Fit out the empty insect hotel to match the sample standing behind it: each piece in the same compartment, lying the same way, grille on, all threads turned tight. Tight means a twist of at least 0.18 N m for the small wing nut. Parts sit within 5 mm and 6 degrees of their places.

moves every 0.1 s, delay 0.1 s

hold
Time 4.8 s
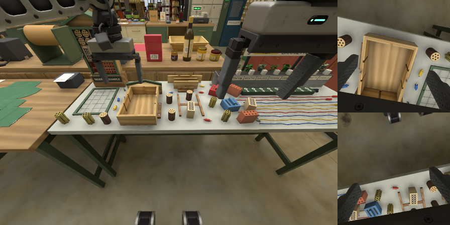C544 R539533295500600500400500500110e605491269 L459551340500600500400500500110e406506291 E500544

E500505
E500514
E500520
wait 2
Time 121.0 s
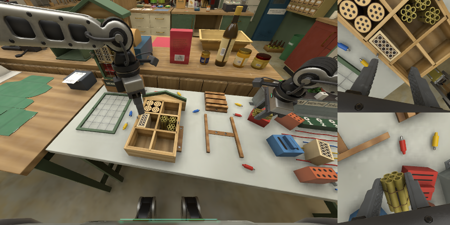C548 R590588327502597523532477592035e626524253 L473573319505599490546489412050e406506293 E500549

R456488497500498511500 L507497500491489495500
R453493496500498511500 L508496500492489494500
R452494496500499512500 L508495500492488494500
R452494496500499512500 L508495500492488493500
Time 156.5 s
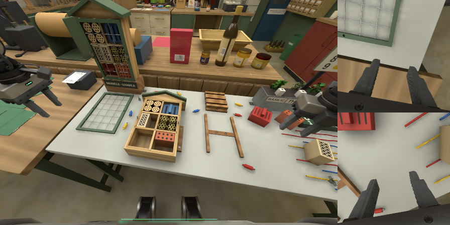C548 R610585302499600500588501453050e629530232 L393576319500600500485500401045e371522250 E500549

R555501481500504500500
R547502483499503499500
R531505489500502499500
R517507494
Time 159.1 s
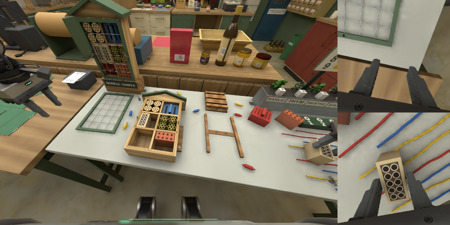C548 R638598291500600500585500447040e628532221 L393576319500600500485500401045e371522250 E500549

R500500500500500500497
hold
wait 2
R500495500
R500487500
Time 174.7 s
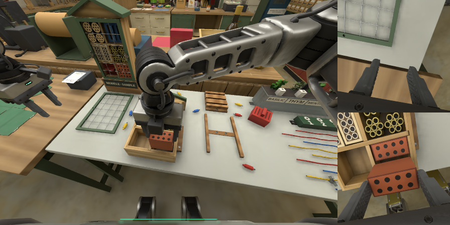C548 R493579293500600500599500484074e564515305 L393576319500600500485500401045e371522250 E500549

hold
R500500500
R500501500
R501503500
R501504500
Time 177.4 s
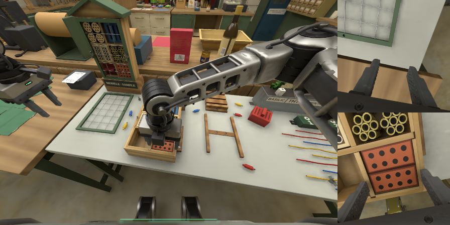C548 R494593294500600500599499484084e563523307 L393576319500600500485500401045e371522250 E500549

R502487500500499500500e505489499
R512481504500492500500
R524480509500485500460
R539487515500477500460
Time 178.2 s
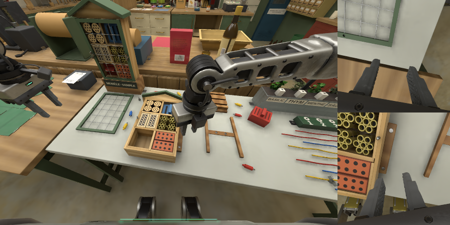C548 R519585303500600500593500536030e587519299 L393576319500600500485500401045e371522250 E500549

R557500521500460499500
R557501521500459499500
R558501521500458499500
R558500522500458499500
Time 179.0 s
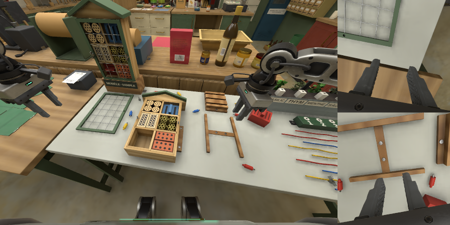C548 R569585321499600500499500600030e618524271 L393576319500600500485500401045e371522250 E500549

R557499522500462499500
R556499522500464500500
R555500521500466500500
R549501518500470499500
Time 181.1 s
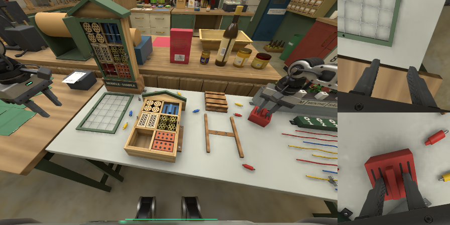C548 R609599336501600500424501565030e621529267 L393576319500600500485500401045e371522250 E500549

hold
R500500500500500500477
hold
hold
hold
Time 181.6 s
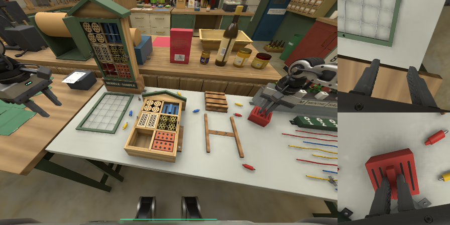C548 R609599336500600500424500565011e621529267 L393576319500600500485500401045e371522250 E500549

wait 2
R500495500 L501502505500498500500
R500488500 L502503511500494500485
R500475501 L502505516500481500500
R499465500 L502506519500467500500
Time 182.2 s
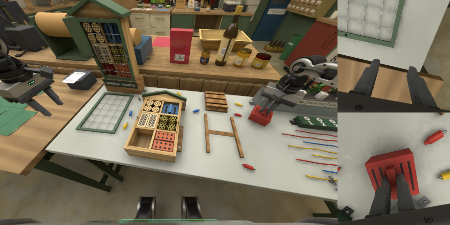C548 R609597336501600500424500565011e621528267 L394576321500600500489500401045e372521252 E500549

R494459498 L503507522500460500500
R486459496500502500500 L503507524500459500500
R468471492500506501500e500489498 L503507525501458500500
R451485488500510501500 L503508524501458500500
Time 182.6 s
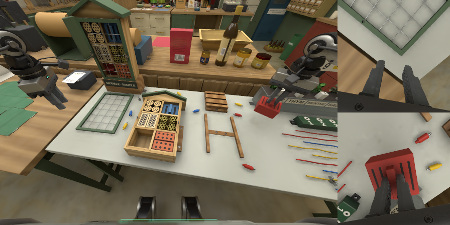C548 R606581336501600500424500565011e621525265 L395579330500600499542499409030e375520261 E500549

R442494485499512500500 L503508524500458500500e512495521
R440498485499513500500 L503508524500458500500e514494523
R439499485500513500500 L503508524500459500500e514498521
R439499484500513501500 L502509521500463500500
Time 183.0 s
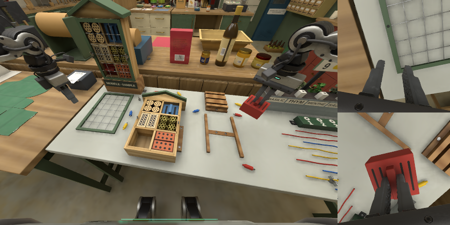C548 R583577330501600500436501577011e620522268 L396583341500600500588499452030e381518271 E500549

R439499484500514501500 L502510515501476500500
R439500484500515501500e480493527 L501510509501490501500
R438499484500515501500e474489530 L500506504500497501500
R439499484500515500500
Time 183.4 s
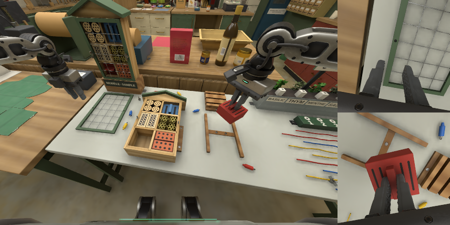C548 R557576323501600500454500589011e613519278 L397587348500600500599500487030e385519278 E500549

R440499485500515500500 L500500500
R439499485500515501500
R439499484500515501500
R439499484500515501500e452492527
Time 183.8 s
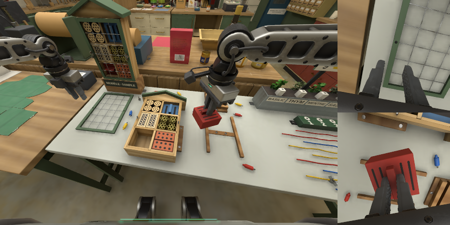C548 R530576316501600500474500597011e598515292 L397587348500600500599500488030e385519278 E500549

R439499485500514501500e449491523
R440499485500513500500e446492519
R440499484500513500500
R440499485500513501500
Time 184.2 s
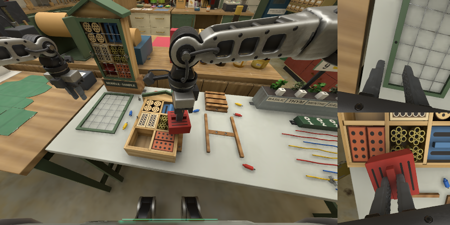C548 R504575309501600500495500600011e575512302 L397587348500600500599500488030e385519278 E500549

R445499486500511501500
R452500487500509501500
R464505491501506501500
R476510494501504500500
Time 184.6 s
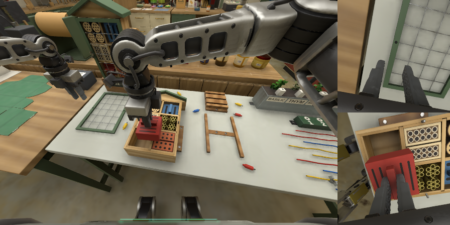C548 R480575303500600499512501599011e552511305 L397587348500600500599500488030e385519278 E500549

R488512497
R496511499
R500507500
hold
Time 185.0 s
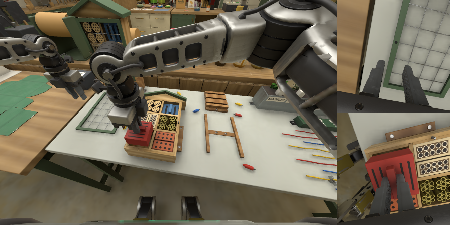C548 R473580301500600500515500599011e544514305 L397587348500600500599500488030e385519278 E500549

hold
hold
R500500501
R500502501500501500500
R500503501
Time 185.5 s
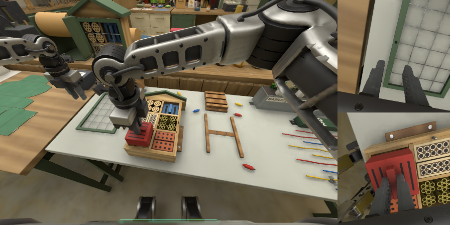C548 R473580301500600500515500599011e544514305 L397587348500600500599500488030e385519278 E500549

R500504500
R500505500
R500506500
R500506500
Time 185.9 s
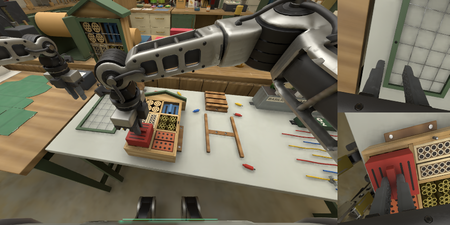C548 R474582301500600500516500599011e544515305 L397587348500600500599500488030e385519278 E500549

R500504500
R500502500
hold
hold
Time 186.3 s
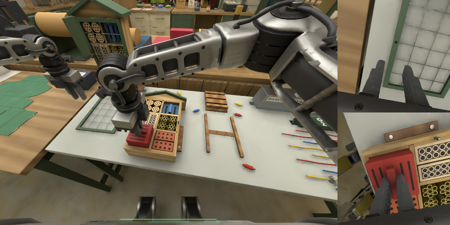C548 R473584301500600500516500599011e544516305 L397587348500600500599500488030e385519278 E500549

hold
R500509500 L500507500
R500519500 L500516500
R500525500 L500527501
R500525500 L501535501
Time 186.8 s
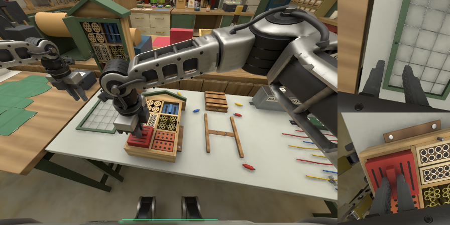C548 R473588301501600500516500599011e544518306 L397590348500600500599500488030e385520279 E500549

R500520500 L501538500
R500513500 L500535500
R500506500 L500526500
L500516500
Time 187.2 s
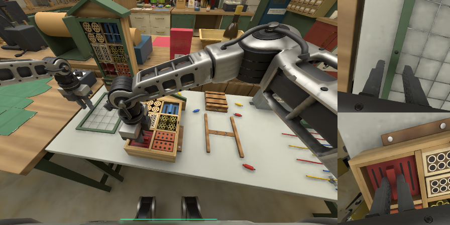C548 R473597301500600500516500599011e543523306 L397606348500600500599500488030e387527281 E500549

L500507500
hold
hold
R500501499500500500513 L500500500500500500477
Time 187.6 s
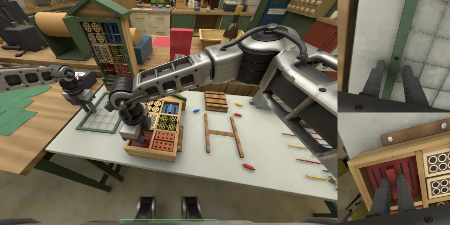C548 R473597302500600500516500599011e543523306 L397610348500600500599500488030e388529282 E500549

hold
L500500500
hold
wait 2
R500493501 L500494500
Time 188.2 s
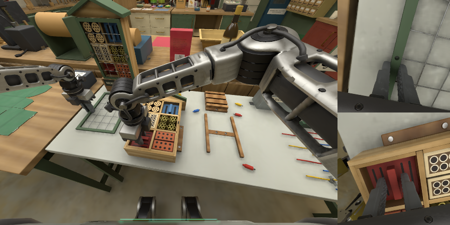C548 R473597301500600500516500599024e543523306 L397610348500600500599500488013e388529282 E500549

R500485501 L500487500
R501474500 L500474500
R504467499500500500516 L501464499
R520471499 L506458497e495480491
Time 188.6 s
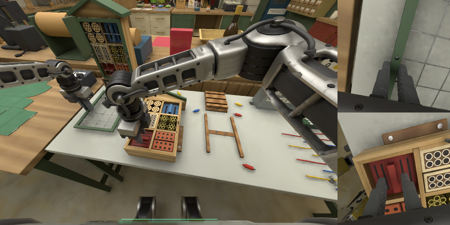C548 R474591301500600500516500599024e544520306 L397604348500600500599500488013e387526281 E500549

R539481498 L514459494500500499500e496480492
R553491498 L532469487e496484492
R559498498 L547482479e497490494
R562500497 L555491475500501500500e500491498
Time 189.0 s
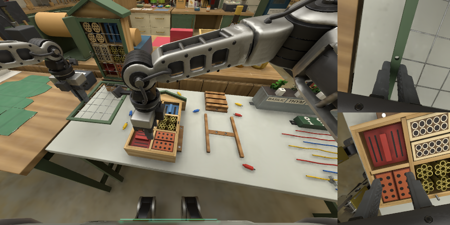C548 R488582301500600500516500599040e559514306 L404588345500600500599500488013e385519277 E500549

R562500497 L558494475
R562501497 L559495475
R562501497e562501470 L559495474499501499500
R563500497e559502463 L559495474499502499500
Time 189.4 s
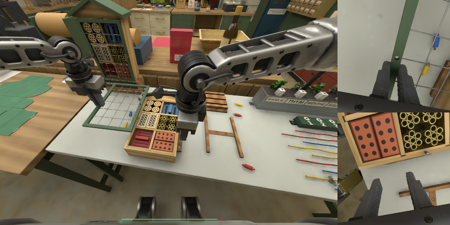C548 R515582300500600500516500599040e586514299 L429585335500600501599500487013e386515278 E500549

R563500497499501499500e558504456 L558495475
R562501496 L554495477
R562501494 L548497479e525490519
R562500491 L537502484500501499500
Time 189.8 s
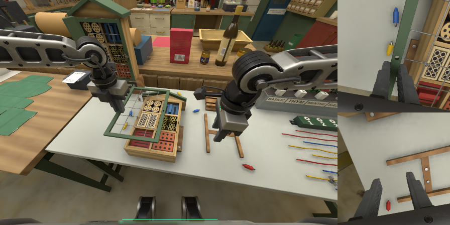C548 R541582298500600500517500599040e610516280 L453583324500600500599500485013e394511286 E500549

R561500487 L525508489
R560501485 L513511494
R560501484 L504511498
R560500482 L501507500
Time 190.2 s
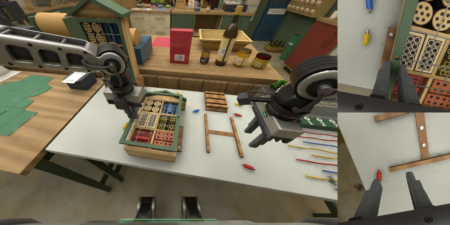C548 R567582293500600500517500599040e626524251 L465586319500600500599500485013e401510291 E500549

R560500480
R560500479e495526438
R560501479e490524447
R559501480e488519455
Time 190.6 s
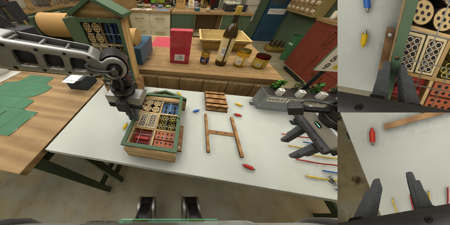C548 R593582285500600500517500599040e628535222 L465587319500600500599500485013e401511292 E500549

R560501479500501499500e487508462 L500500500
R560500479e489499468
R559501479e491494476
R552504482e493492482
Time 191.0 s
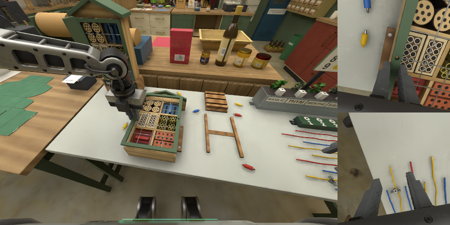C548 R618582276500600501518500598040e623539205 L465588319500600500599500485013e401511292 E500549

R543507485
R527511491
R512513496
R504508499
